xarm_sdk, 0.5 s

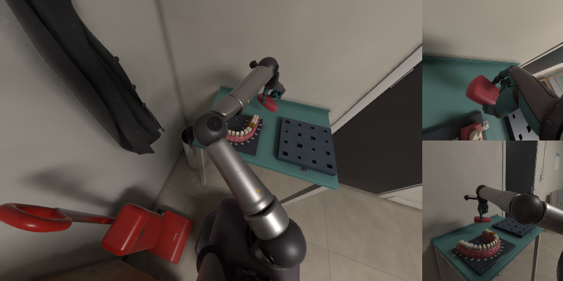R 672 97 917, 0 1 -100, 77 -64 0, 32, tips 15 15 124, 16 79 125, 6 44 67, -10 40 59, -21 39 54. Base. Camera 9 179 1417, 52 19 -83, 34 -94 0
arm.set_servo_cartesian([672.3, 97.0, 916.8, -179.8, -0.2, 50.3])
arm.set_gripper_position(279)
arm.move_thumb(15.1, 14.6, 124.2)
arm.move_index(15.8, 78.5, 125.3)
arm.move_middle(6.2, 43.7, 66.5)
arm.move_ring(-9.5, 40.1, 58.9)
arm.move_little(-20.9, 39.2, 53.7)
base.move(0.0, 0.0, 0.0)

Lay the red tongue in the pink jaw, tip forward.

arm.set_servo_cartesian([587.7, 183.6, 916.3, -180.2, 0.5, 16.0])
arm.set_gripper_position(151)
arm.move_thumb(17.4, 45.0, 117.0)
arm.move_index(18.5, 49.6, 118.3)
arm.move_middle(6.2, 44.8, 62.9)
arm.move_ring(-10.5, 41.8, 56.4)
arm.move_little(-20.9, 40.1, 52.4)
